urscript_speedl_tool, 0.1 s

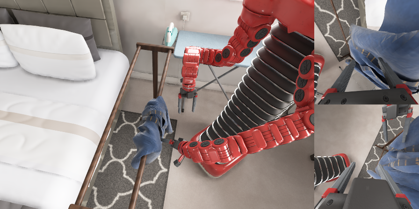R 167 886 557, 1 90 -43, -99 -6 -15, 70. L 55 959 393, -51 72 47, -75 -64 16, 70. Camera 1958, 0 83 56, 100 0 0

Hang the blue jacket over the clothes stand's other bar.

speedl(in_tool([0.005, -0.003, 0.001, 0.00, 0.00, 0.00]), a=5) # right
rq_move(33) # right
speedl(in_tool([-0.009, -0.023, -0.188, 0.12, -0.33, -0.06]), a=5) # left
rq_move(32) # left
